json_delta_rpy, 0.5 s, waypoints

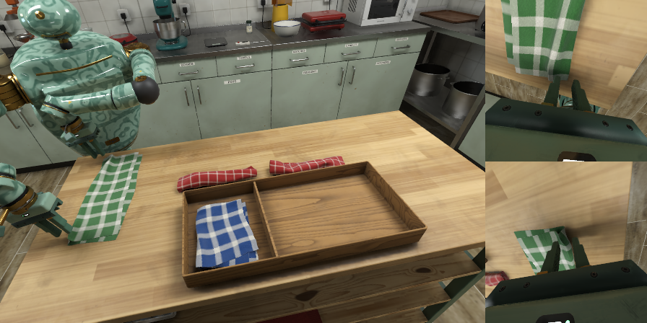R 593 -262 40, 10 21 -97, -51 -83 -23, 25. L 287 -80 41, 10 20 -97, -51 -83 -23, 23. Base. Camera 1262 -122 606, -62 46 -63, 64 77 -6

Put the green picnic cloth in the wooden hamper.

{"right": {"position": {"x": -5.8, "y": -7.8, "z": 31.8}, "rotation": {"roll": -6.0, "pitch": 3.2, "yaw": -0.2}, "grip": 0.27}, "left": {"position": {"x": -4.8, "y": -8.4, "z": 31.9}, "rotation": {"roll": -6.0, "pitch": 3.2, "yaw": -0.1}, "grip": 0.28}, "base": {"forward": 0.2, "left": 0.1, "turn_left": 0.0}}
